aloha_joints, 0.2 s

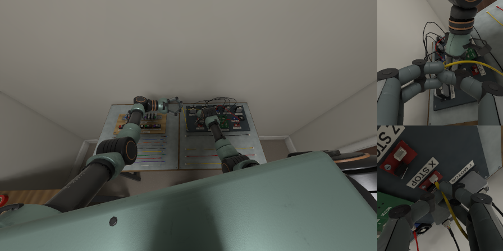R joints 14 -3 71 -4 -52 -38, 613 -213 54, 54 -1 -84, 65 64 41, 0, tips 0 -4 145, 12 7 147, -12 2 145. L joints 42 -9 33 67 -78 -52, 600 -83 218, 0 -95 -31, -77 20 -61, 0, tips 0 5 129, 12 -3 130, -12 -3 130. Torso joints 889. Base. Camera 119 -14 812, 50 -11 -86, -22 -98 0
[0.734, -0.165, 0.571, 1.166, -1.357, -0.904, 0.00, 0.000, 0.005, 0.129, 0.012, -0.003, 0.130, -0.012, -0.003, 0.130, 0.237, -0.058, 1.237, -0.078, -0.907, -0.660, 0.00, 0.000, -0.004, 0.145, 0.012, 0.007, 0.147, -0.012, 0.002, 0.145, 0.889, 0.000, 0.000, 0.000]

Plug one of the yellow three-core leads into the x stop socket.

[0.739, -0.165, 0.562, 1.166, -1.355, -0.907, 0.00, 0.000, -0.009, 0.118, 0.012, 0.009, 0.123, -0.012, 0.008, 0.122, 0.240, -0.057, 1.221, -0.080, -0.902, -0.659, 0.00, 0.000, 0.010, 0.138, 0.012, -0.009, 0.141, -0.012, -0.006, 0.142, 0.888, 0.000, 0.000, 0.000]
